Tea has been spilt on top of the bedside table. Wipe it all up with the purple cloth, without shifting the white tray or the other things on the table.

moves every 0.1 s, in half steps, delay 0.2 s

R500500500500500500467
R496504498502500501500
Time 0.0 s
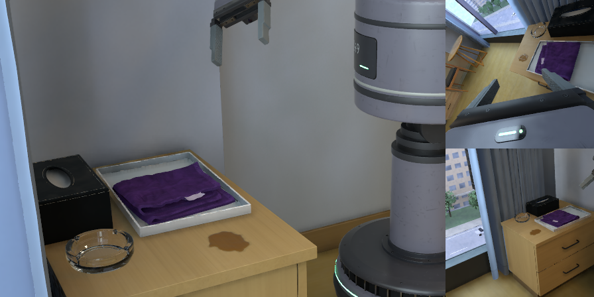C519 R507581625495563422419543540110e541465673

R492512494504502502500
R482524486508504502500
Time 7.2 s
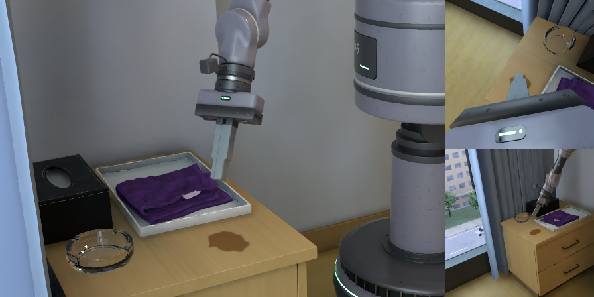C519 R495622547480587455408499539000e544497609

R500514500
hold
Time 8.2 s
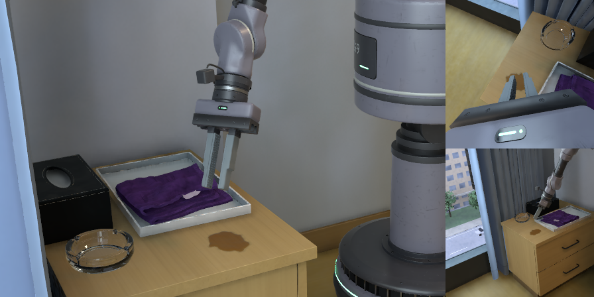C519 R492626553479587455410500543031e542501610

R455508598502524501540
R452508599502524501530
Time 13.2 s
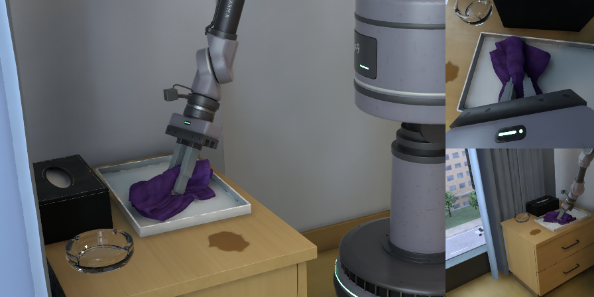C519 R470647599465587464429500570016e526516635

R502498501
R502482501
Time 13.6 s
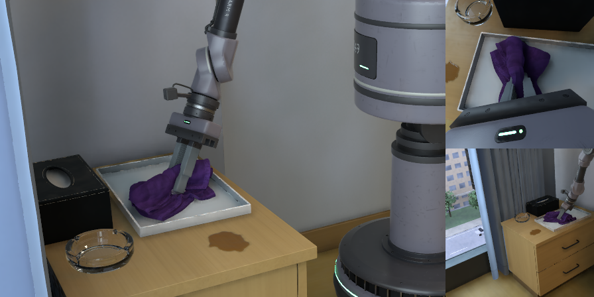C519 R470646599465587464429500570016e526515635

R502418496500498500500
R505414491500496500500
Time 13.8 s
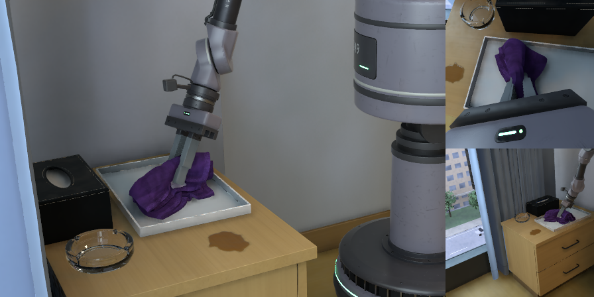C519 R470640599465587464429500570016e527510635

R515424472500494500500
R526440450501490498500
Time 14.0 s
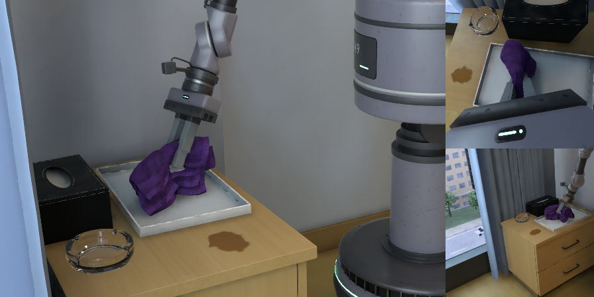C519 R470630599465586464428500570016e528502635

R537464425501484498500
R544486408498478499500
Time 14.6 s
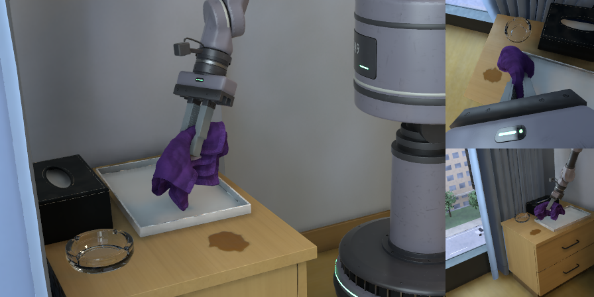C519 R481619575472587459418500557016e536491624

R547502403498478499500
R542504411497478501500
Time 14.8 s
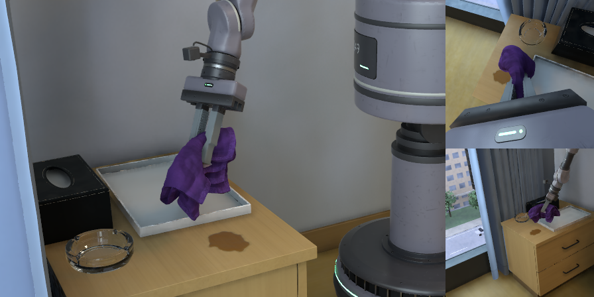C519 R487619564475587458414500550016e539492618

R530514434497484501500
R518522457498490499500
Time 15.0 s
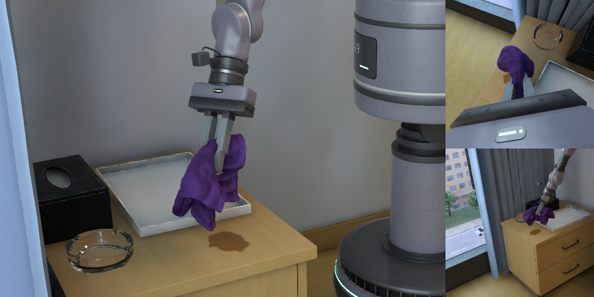C519 R492620554478587456410500543016e542494613

R508526480
R501524494
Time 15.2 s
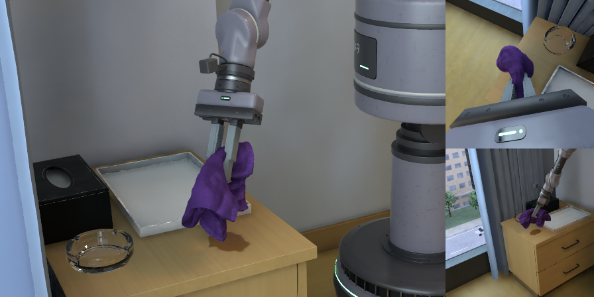C519 R495622547481587454408500539016e544497609

R499514502
hold
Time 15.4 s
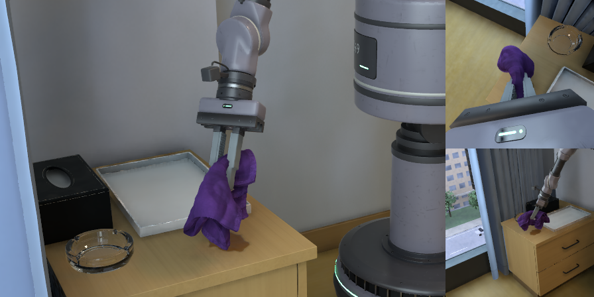C519 R496625546482587454407500538016e544500608

R500500500
hold
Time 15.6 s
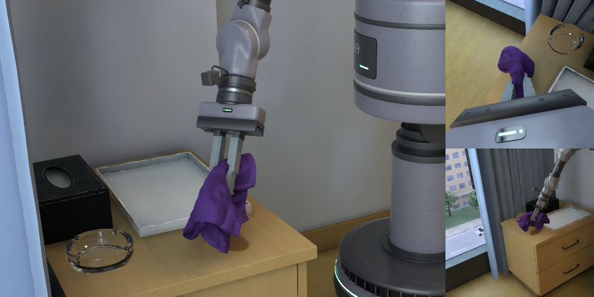C519 R496626546481587454407500538016e544502608

hold
R500510500500498500500
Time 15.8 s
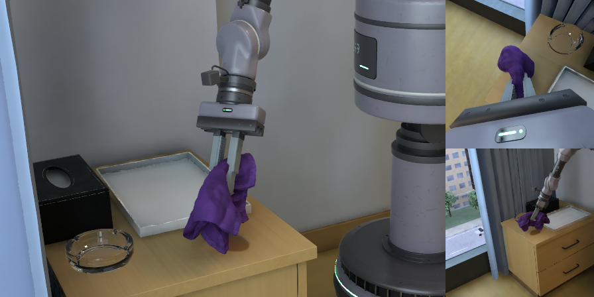C519 R496626546481587454407500538016e544502608

R500526500
R500546500
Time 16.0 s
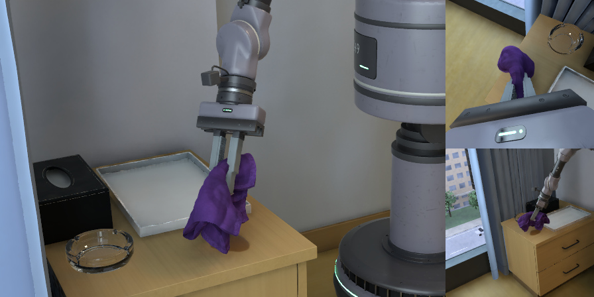C519 R496626546481587454407500538016e544502607

R500560500
R500564500
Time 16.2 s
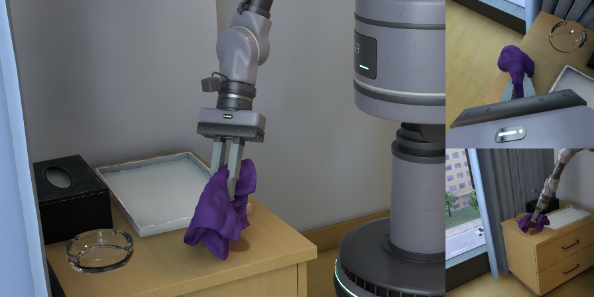C519 R496630546482587454407501538016e543504607

R498556499
R498544499
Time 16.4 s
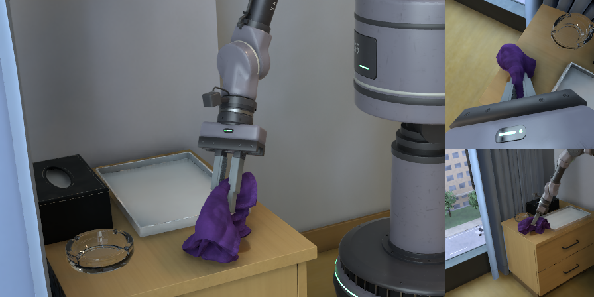C519 R496637546482587454407501537016e543510607

R503534499
R512520495499496502500
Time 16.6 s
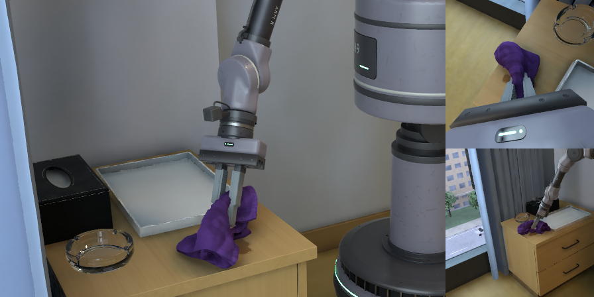C519 R496643546482587454407501537016e542516606

R521508491500494500500
R530504495
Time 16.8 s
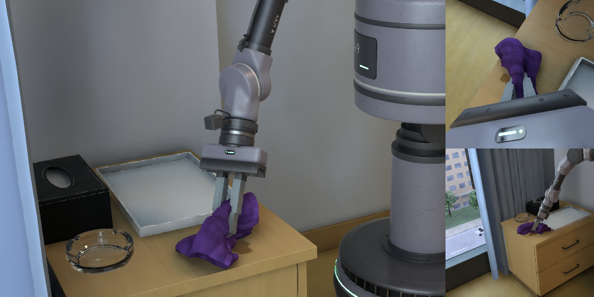C519 R496646545482586453407500537016e542520606

R530504502500496500500
R518504521500498500500
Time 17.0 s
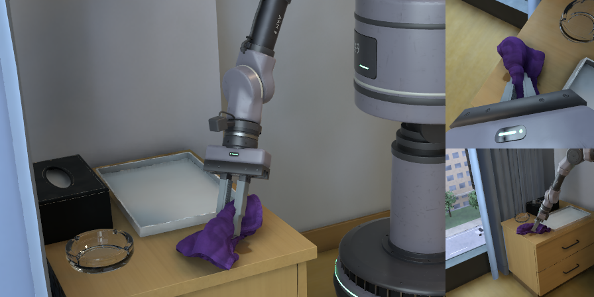C519 R498646545482586453407500536016e543520606

R501504537501502498500
R485504542501506498500
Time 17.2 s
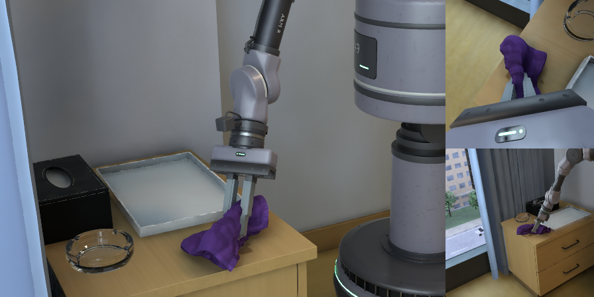C519 R501646545482586453406500535016e544519605

R471502539503508499500
R459502526503508499500
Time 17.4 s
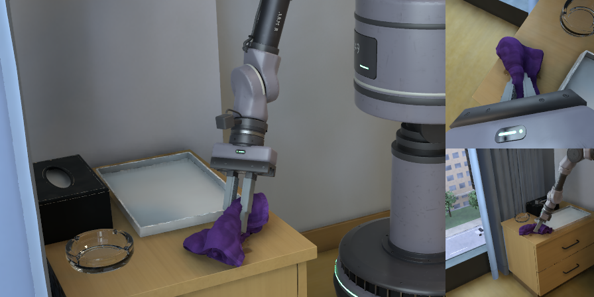C519 R500646549482586453407500537016e543518606

R457502509502506501500
R469502486
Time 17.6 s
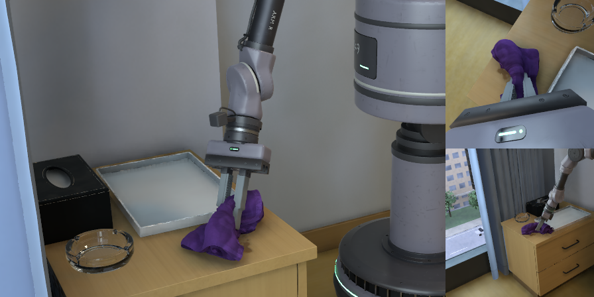C519 R497646553481586454408501539016e541517608

R488502467501498503500
R507502456499494502500
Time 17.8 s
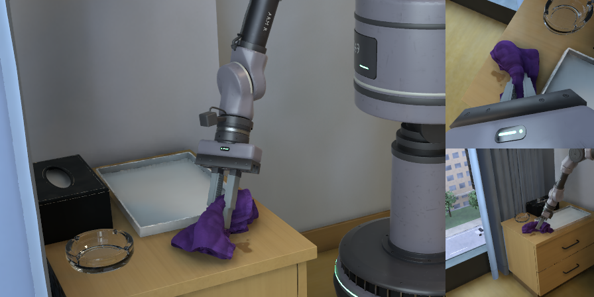C519 R492646553480587454409500541016e540519610

R523502456500490500500
R537502461500490500500
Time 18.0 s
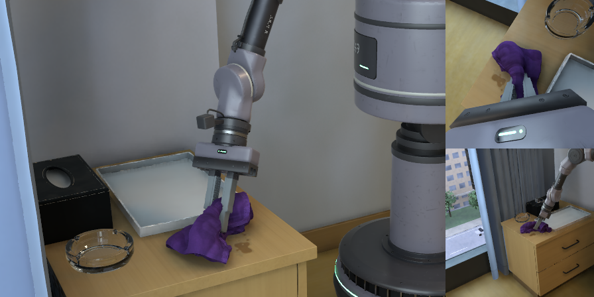C519 R492646549480587454408500540016e540521609

R544500469498490499500
R546500486498492499500
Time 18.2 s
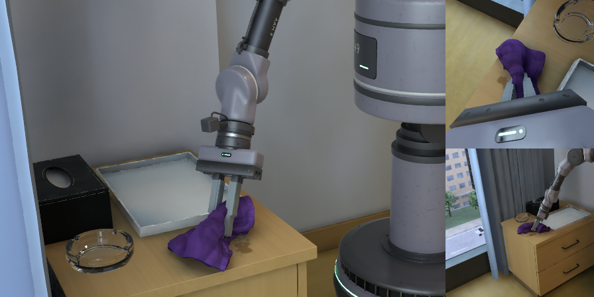C519 R495646545481587454407499537016e542522607

R540502505501494498500
R522502527501498498500
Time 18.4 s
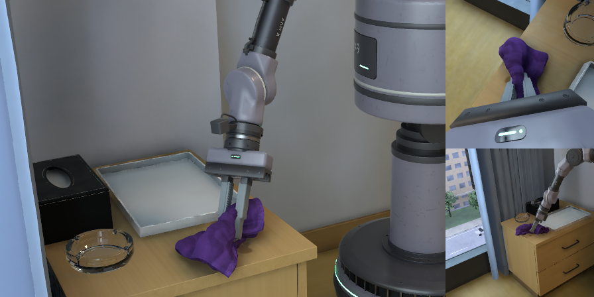C519 R499646542482586453406500534016e544521604

R503502542501504498500
R485502546501506498500
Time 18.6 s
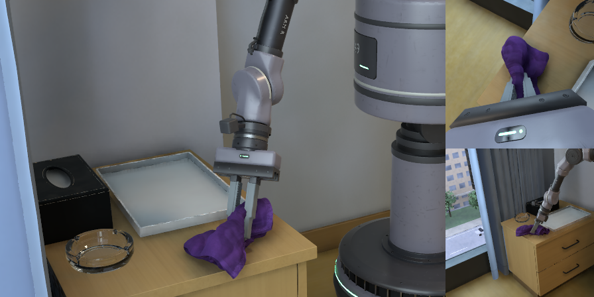C519 R503646543483586453406500533016e545520603

R471502541500508500500
R462502534500508500500
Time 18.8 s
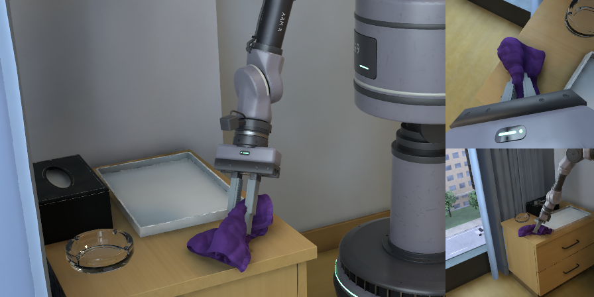C519 R502646548482586453406500535016e544518605

R456502524502508501500
R458502503502506501500
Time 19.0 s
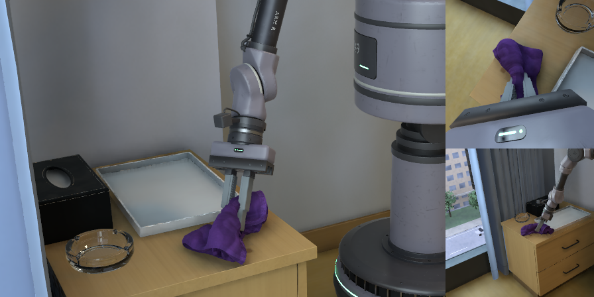C519 R499646552481586453408501538016e542517607

R469500481
R489500465502496501500
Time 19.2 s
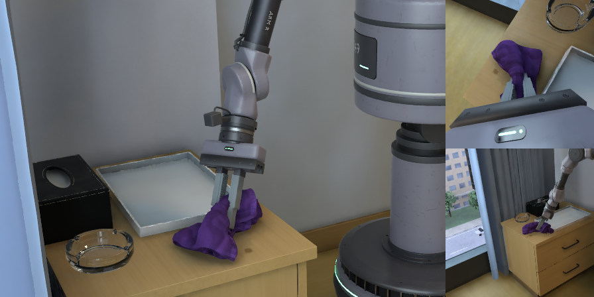C519 R494646554480586454409501541016e540518609

R509498457500492500500
R516490465499494502500
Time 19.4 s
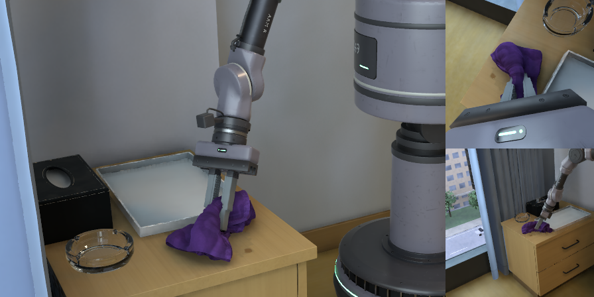C519 R492646551480587454409500541016e540520610

R512474477499496502500
R507450490
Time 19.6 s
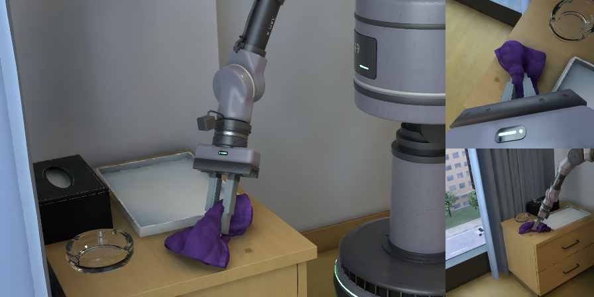C519 R493646547481587454408500538016e541522608

R503428499
R499414506
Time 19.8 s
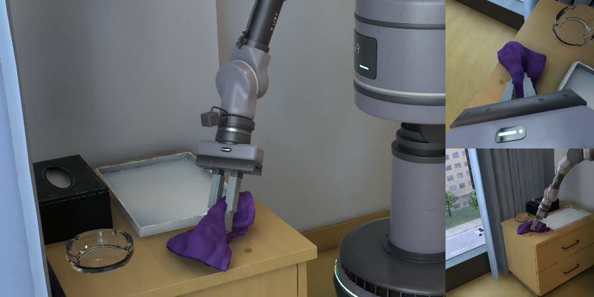C519 R494642544481587454407499538016e542519606

R495412518501502498500
R486428540501508498500
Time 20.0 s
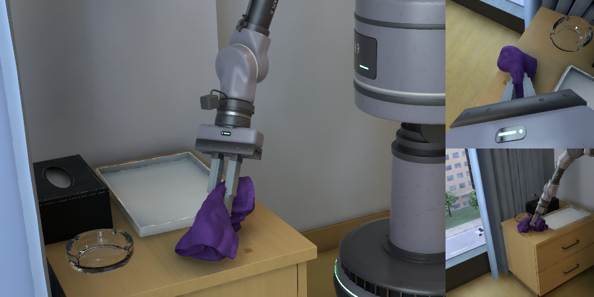C519 R494634544480586453407499538016e543512606

R475450564501514498500
R465474583501518498500
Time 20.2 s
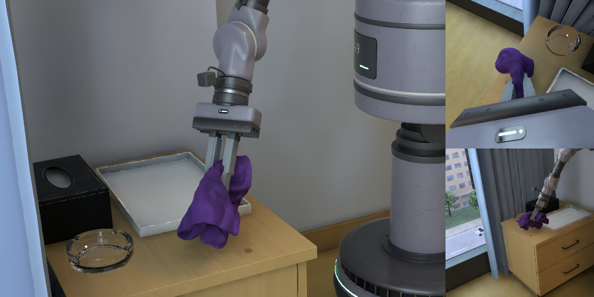C519 R493624547480586454408499539016e543503608

R460492597501520498500
R456500601500522500500
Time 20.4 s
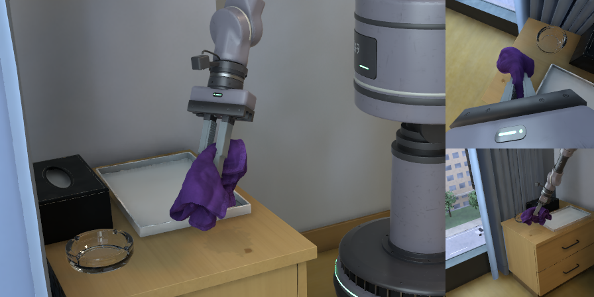C519 R490620554478586455411500545016e542496611

R456500601502524501500
R456500601502524501500
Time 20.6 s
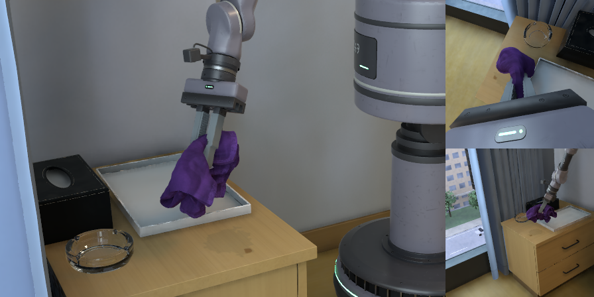C519 R485619565475586457414501551016e539493617

R456502601502524501500
R457502595500524500500
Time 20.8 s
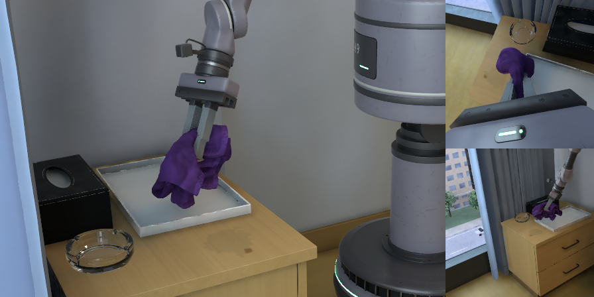C519 R480619576471586459419500559016e537492622

R461506586500522500500
R471514564502516501500
